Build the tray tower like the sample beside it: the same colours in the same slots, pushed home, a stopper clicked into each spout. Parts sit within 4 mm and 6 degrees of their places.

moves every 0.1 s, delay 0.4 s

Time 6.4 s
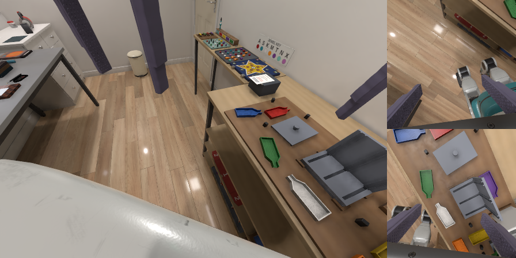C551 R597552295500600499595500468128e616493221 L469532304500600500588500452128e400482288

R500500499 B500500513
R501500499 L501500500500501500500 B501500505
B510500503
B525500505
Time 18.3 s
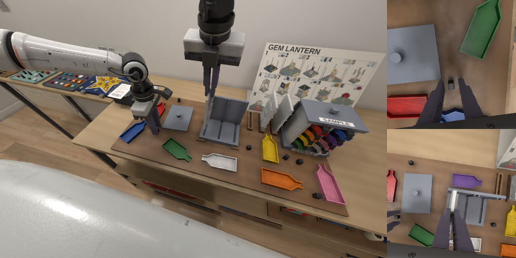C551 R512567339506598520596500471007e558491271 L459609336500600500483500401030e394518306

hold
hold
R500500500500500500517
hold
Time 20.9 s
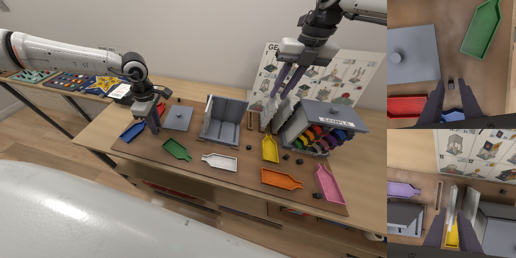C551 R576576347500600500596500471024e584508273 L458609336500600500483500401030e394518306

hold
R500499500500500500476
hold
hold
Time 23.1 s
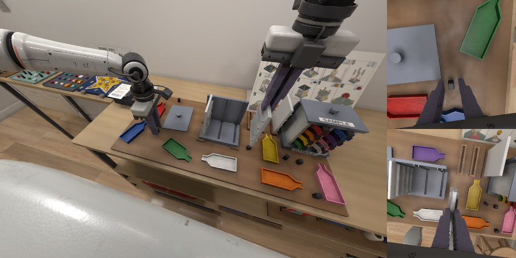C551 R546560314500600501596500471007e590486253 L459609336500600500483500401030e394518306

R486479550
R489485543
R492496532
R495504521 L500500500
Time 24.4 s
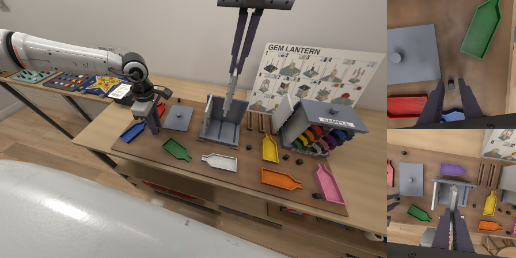C551 R526544334500600500596500471007e561489269 L459609336500600500483500401030e394518306

R500507499
hold
hold
hold
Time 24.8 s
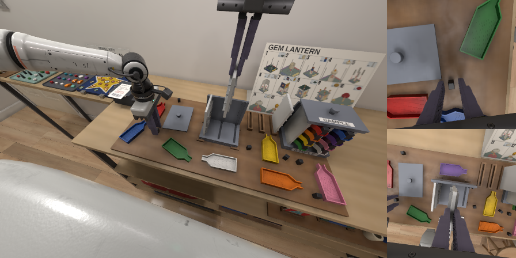C551 R526546335500600500596500471007e562490269 L458609336500600500483500401030e394518306

hold
R500514501
R500530501
R500542500e510508503
R501545501
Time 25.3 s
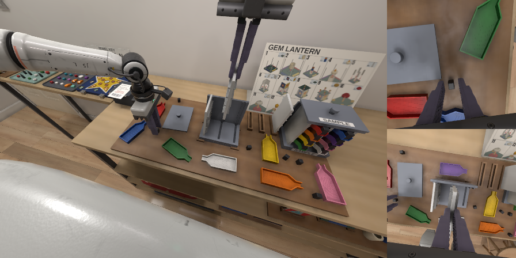C551 R526547334500600500596500471007e563490269 L459609336500600500483500401030e394518306

R500543500
R500538500
R500531500
R500523501
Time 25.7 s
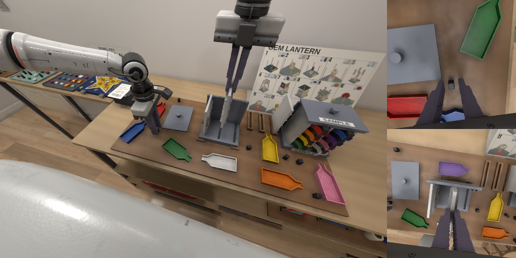C551 R526561335500600500596500471007e566492271 L458609336500600500483500401030e394518306

R500512501
R500503500
hold
hold
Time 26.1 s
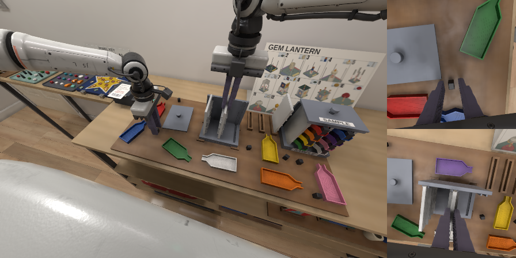C551 R526577335500600500596500471007e568498273 L458609336500600500483500401030e394518306

R500502500500500500510 L500500500500500500470
hold
hold
hold
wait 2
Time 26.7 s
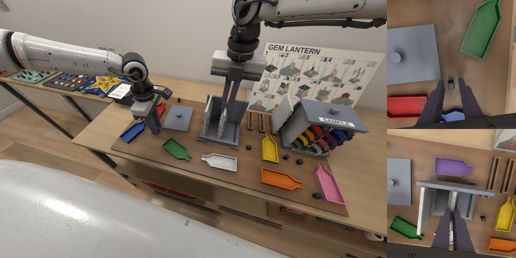C551 R526578335500600500596500471007e569499274 L459609336500600500483500401030e394518306

R500490500 L503494498500498500500
R500475500 L507484494500494500500
R503472500500489500500 L518481483500485500500
R508484501500472500500 L531488470500473500500e521486509
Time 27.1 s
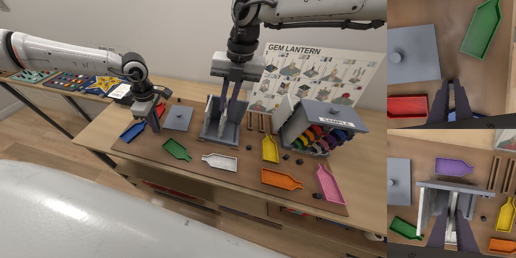C551 R526579335500600500596500471017e569499274 L458609336500600500483500401011e394518306

R519495503500460500500 L542495461499464500500e532483514
R532499505500457500500 L546496458499460500500e538482515
R537500506500457500500 L545496458500460500500e542483514
R535501506500456500500 L543497459500462499500e544484511
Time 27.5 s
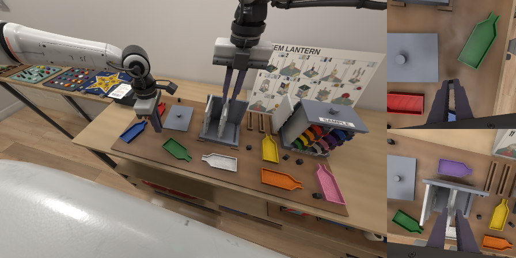C551 R527570335500600500599500483017e569497273 L464603331500600500500500400011e395516307

R532501505500455500500 L536501466499468499500
R530501504500455500500 L524506477499477499500
R530500505500455500500 L513508488499487499500
R530500505500455500500e512506497 L505505496500495499500
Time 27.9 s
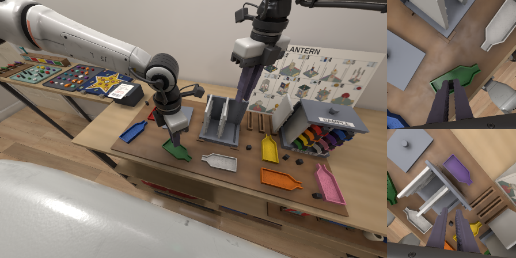C551 R540569337500600500589500546017e577500272 L483602313499600501555501416011e411508313

R531500505500455499500 L501501500
R531501505500456499500 L500500500
R530501505500456500500
R530500505500455500500
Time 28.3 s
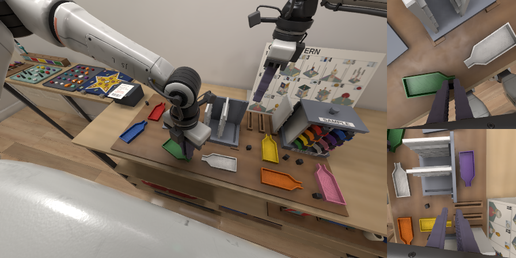C551 R554570339499600500540500592017e585505271 L493604304500600500577500436011e425505315

R530500505500455500500
R531501505500455500500
R531501505500455499500
R530501504501456499500
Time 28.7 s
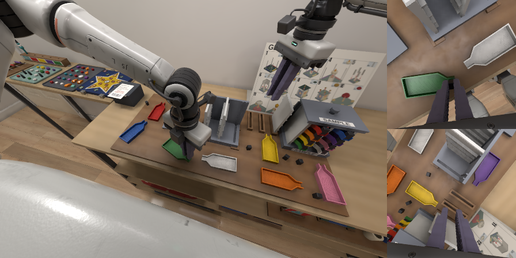C551 R568570341500600500474500597017e589508269 L493604304500600500577500436011e425505315

R525505504501463500500
R517512503500474500500
R509512502500485499500
R503506501
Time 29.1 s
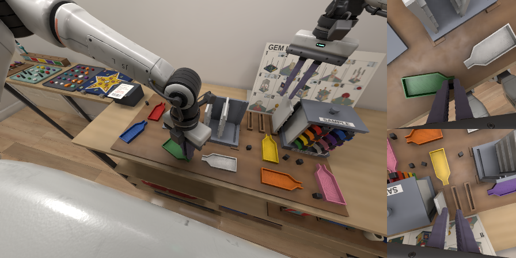C551 R581570343500600500419500559017e592512269 L493604304500600500577500436011e425505315

hold
R500500500500500500500
hold
hold
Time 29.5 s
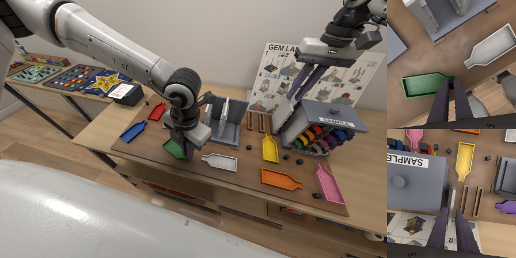C551 R588574344500600500404500529017e594515269 L493604304500600500577500436011e425505315

R500507500
R500515500
R501517500
R500514500
R500509499e501500501
R500503500
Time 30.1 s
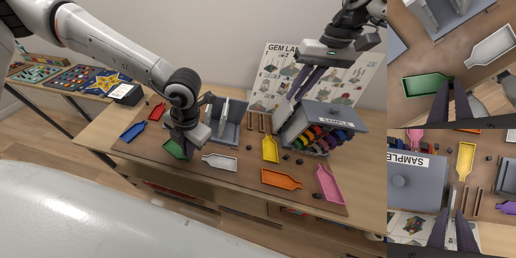C551 R588575344500600500404500529017e594516269 L493604304500600500577500436011e425505315

hold
hold
R500500500500500500483
hold
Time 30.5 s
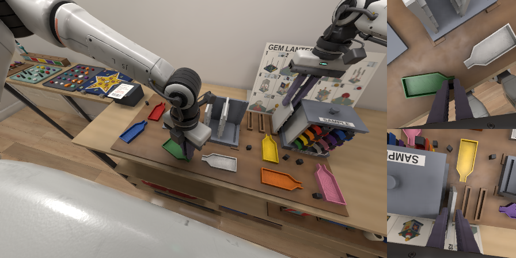C551 R588581344500600500404500529017e595518269 L493604304500600500577500436011e425505315

hold
hold
hold
hold
R500498500
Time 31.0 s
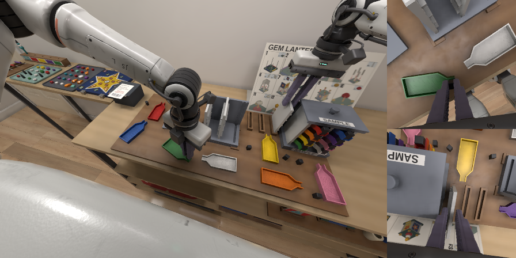C551 R588581344500600500404500529014e595517269 L493604304500600500577500436011e425505315

R499487499500503500500
R497475499500507500500
R492470498500520500500
R486470496500534500500
R483472495500541500500
R482472494500544500500
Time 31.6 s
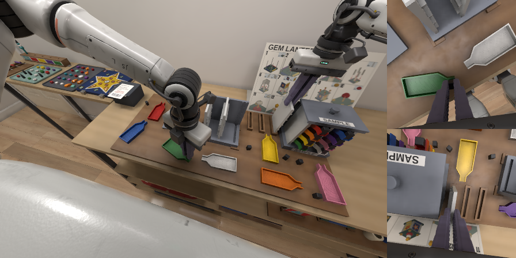C551 R588579344500600500405500530007e595516269 L493604304500600500577500436011e425505315

R482472494500544501500
R482472495500544501500
R483473495499545500500
R482473495500545500500e487482498
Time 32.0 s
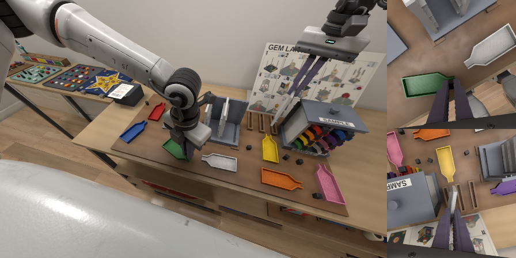C551 R583566342500600501427500568007e592510268 L493604304500600500577500436011e425505315

R482473494500544500500e487481497
R481474494500544500500e486484497
R479478494500544500500e487486498
R478483494500545500500e488487497
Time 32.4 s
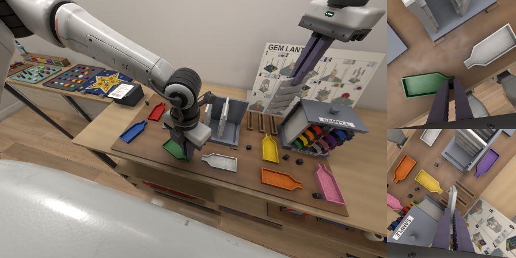C551 R575554340500600500485500599007e588503268 L493604304500600500577500436011e425505315

R476487492500545500500
R474491492500544500500
R471495491500544500500
R469499491500544501500
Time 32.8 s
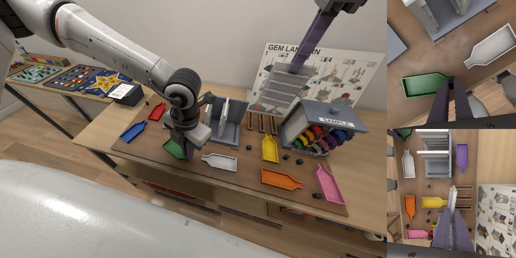C551 R566543337500600500550500587007e582496267 L493604304500600500577500436011e425505315

R469501491500544501500
R471503491500541500500
R478508493500531500500
R487513496500520500500e497496497
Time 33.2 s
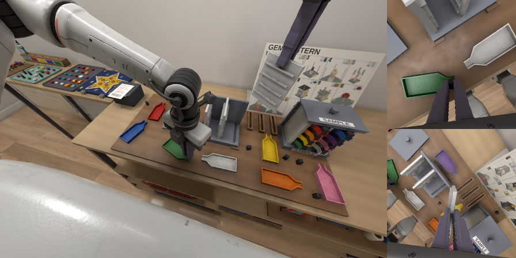C551 R555539334500600500593500537007e578491265 L493604304500600500577500436011e425505315

R495510498500510500500
hold
hold
hold
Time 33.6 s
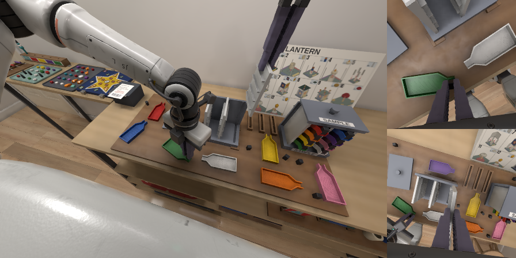C551 R542541331500600500598500480007e575487264 L493604304500600500577500436011e426505315

hold
R500502500
R500504500
R500507500
R500509500
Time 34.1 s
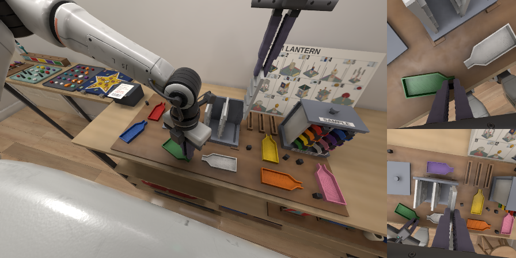C551 R541543330500600500596500471007e574487263 L493604304500600500577500436011e425505315

R500507500
hold
hold
hold
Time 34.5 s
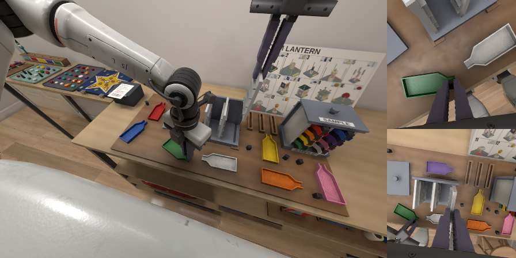C551 R541546330500600500596500471007e575487264 L493604304500600500577500436011e425505315

R500514500
R500530500
R500542500
R500545501
R500543501
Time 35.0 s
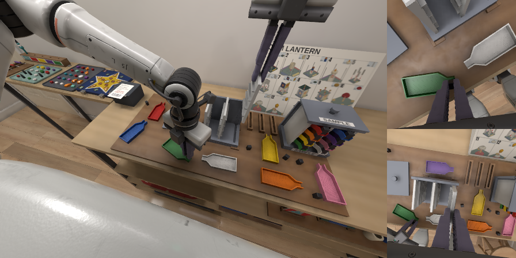C551 R541547330500600500596500471007e576487264 L493604304500600500577500436011e425505315

R500538500
R500531500
R500523500
R500512500
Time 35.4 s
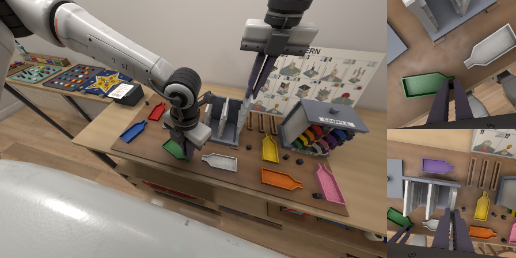C551 R541563330500600500596500471007e580492266 L493604304500600500577500436011e425505315

hold
hold
R500502500500500500517 L500503500
L500505499
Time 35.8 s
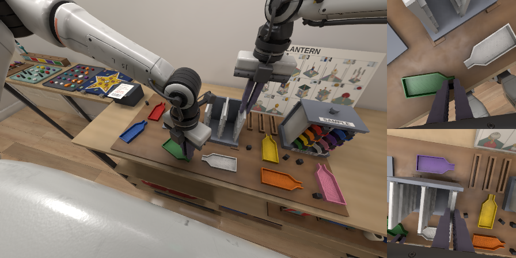C551 R541578330500600500596500471007e582498268 L493604304500600500577500436011e425505315

L500506499
L500507500
L500515500
R500497500 L500521500
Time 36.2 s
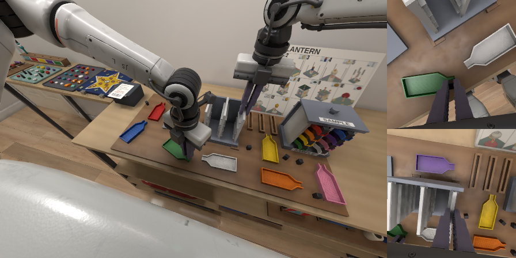C551 R541578330500600500596500471007e582498268 L493604304500600500577500436011e426505316

R500483500e497490496 L500514500
R502470500500503500500 L499510500499501500500
R508470494500515500500 L500493499499505500500
R516478484501528500500 L502477497499512500500
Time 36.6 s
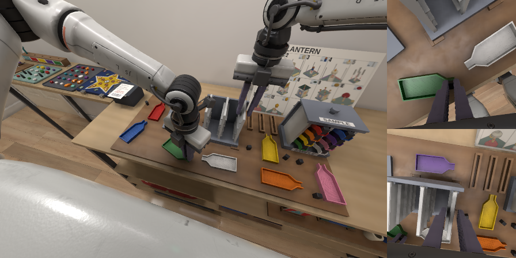C551 R541579330500600500596500471024e582498269 L493608303500600500577500436011e427507317

R526497470501531499500 L507472492500527500500e501486494
R534516461501529499500 L511481486500539500500
R538527458500529499500 L513490485500545500500
R538528457500529499500e541507468 L513493486500546500500
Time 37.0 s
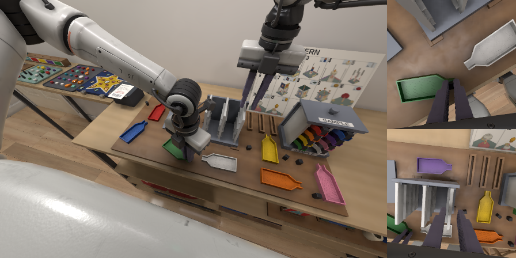C551 R543569329500600501592500462024e582493265 L493608303500600500575500433011e427507316

R537527457500529499500e546519469 L513494486500546500500
R538528457500530499500e546529469 L513495489500543500500
R538528457500531499500e543533466 L512497498500534500500
R537528457500530498500e538535463 L509500506500523500500
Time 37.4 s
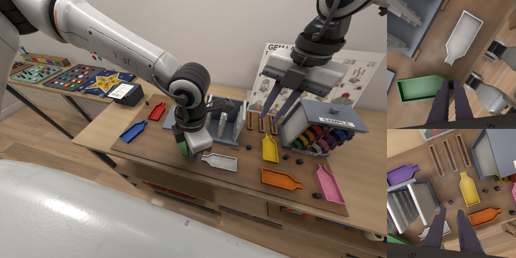C551 R556573314502600502566500425024e594487251 L497599298500600500531500405011e429504316

R537528457499530498500e533538460 L505500506500512500500
R537528458499530499500e528542457
R533527461499527499500e522541457
R527527467499523498500e514536465
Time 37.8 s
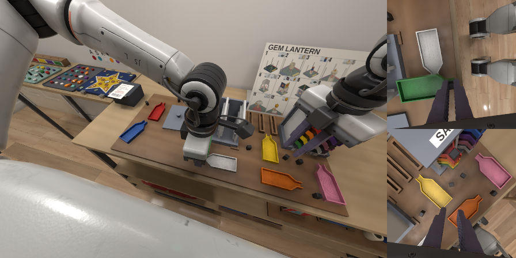C551 R572586294504600502526501404024e615499236 L502597294500600500470500405011e435506317

R517529481499514498500
R507528493
R501518499
R500506500
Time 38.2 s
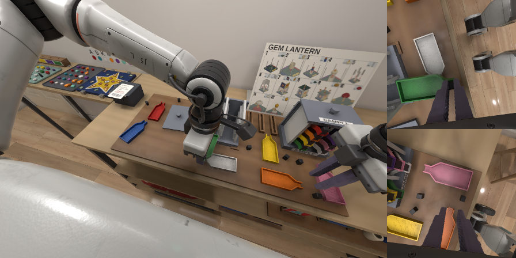C551 R588598276505600500483501401024e627516216 L504597296500600500460500408011e435507317

hold
hold
hold
R500500500500500500476 L500501502500501500500
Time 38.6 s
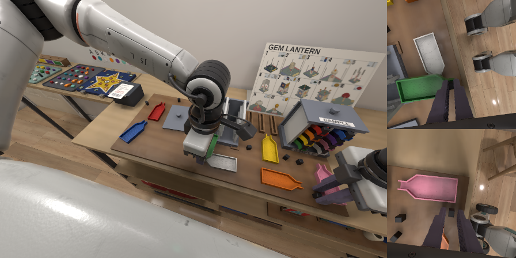C551 R592609271507600498471500404024e629523212 L504597296500600500460500408011e435507317

L500502505499501499500
L500502508
L500501510
L504500510501498500500
L509500510501495500500
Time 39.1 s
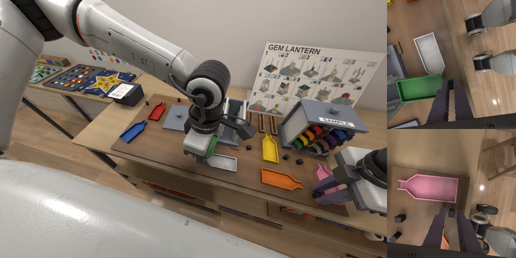C551 R592609271507600498471500404024e629523212 L504597296500600500459500409011e435507317

L513500514500492500500
R499498501 L516501522500491500500
R495488506 L516501534500494500500
R489478513 L514501541
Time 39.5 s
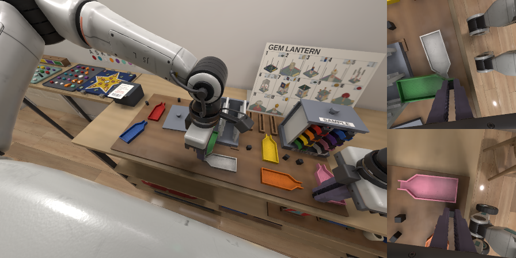C551 R592609271507600498471500404011e629523212 L505598301501600499461500408011e434508318

R478479526 L510501534
R469486540 L506502521
R470492550 L503501510e503497499
R476495555 Le502497499
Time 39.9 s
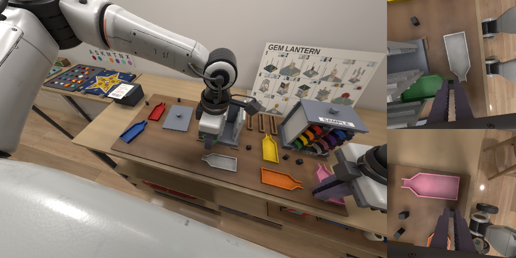C551 R591605273507600498471501404011e629522213 L511598312500600499471499404011e438510319

R486499558
R494502560501500501500
R497504561
R498505558
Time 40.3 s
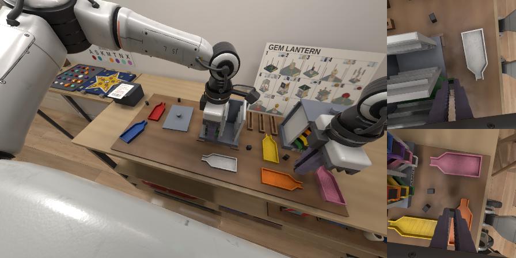C551 R579599291507600497471499404011e622515234 L514599320501600499471499404011e441512319

R500509545
R501512529
R502508514
R502503505
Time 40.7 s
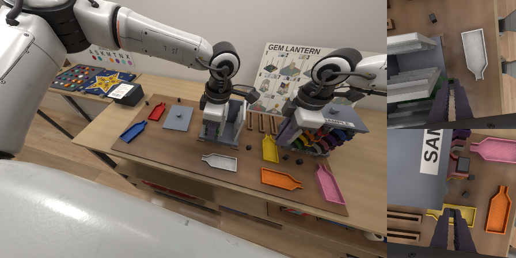C551 R576600317506600497471499404011e611516254 L514599320501600499471499404011e441512319

hold
hold
hold
hold
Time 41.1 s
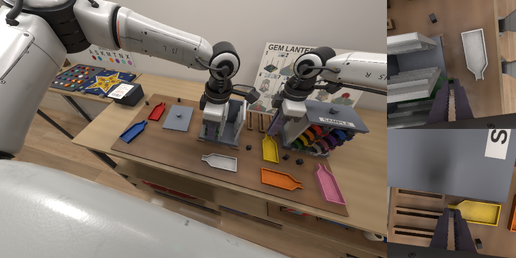C551 R575603328506600498471500404011e603520263 L514599320501600499471499404011e441512319

L500500500500500500519
hold
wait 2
L500498499
R501502499 L498488495
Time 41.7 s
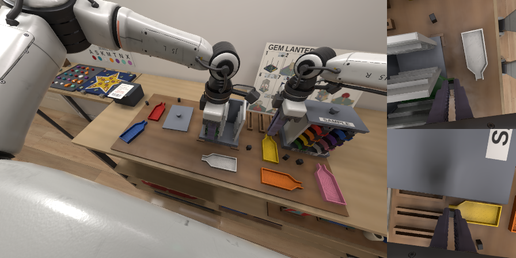C551 R576604328507600498471500404011e603520263 L514599320501600499471499404011e441512319

R501505499 L495479487
R500506499 L488483471500499500500
R500508500 L480492456500498500500
R499515500 L474498449500497501500e484486494
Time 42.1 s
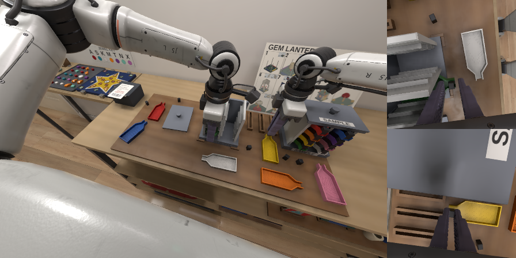C551 R576604328507600498471500404011e603520263 L514598320501600499471499404030e441512319

R500521500 L472499453500496501500e484486493
R500516500 L475500479499494501500e481495496
R500511500 L481501511499493500500e478503498
R497494498499496501500 L492501538499494501500e483508501
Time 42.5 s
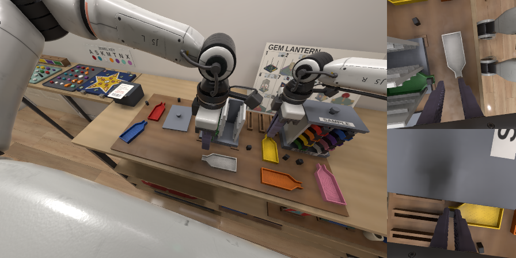C551 R576607328506600498471500404011e604521263 L507592305501600500473500404030e435507317

R493477495500491501500 L501500553499496501500e493509502
R482472488500477500500 L504499558500496501500e500507503
R471482480500463500500 L504499559500496500500
R465492478500456500500e501490496 L504500560501496500500
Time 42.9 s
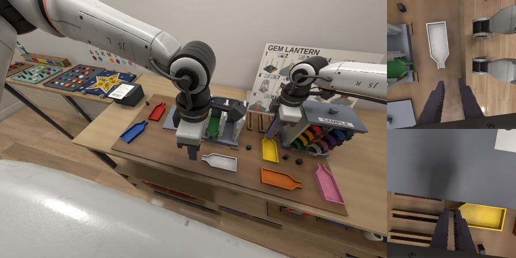C551 R576608328507600498471500404011e603522264 L498592301501600500481501402030e427504315

R464493478499454500500 L505500560501496500500
R463493476499454500500 L505499559501496500500
R463493476499454501500 L505500559501496500500
R463494477499454501500 L506500558501496500500
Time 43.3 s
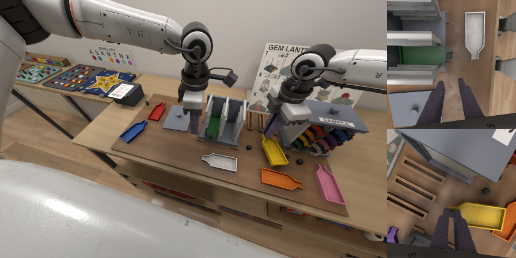C551 R566599321507600502513501401011e605517261 L499591327500600499487499401030e426508317

R463494477499454500500 L506499556502496500500
R463494476499454500500e492496506 L504499546502497500500
R463494476499454501500e490496507 L503500533
R463494476500454501500 L503500518501499500500
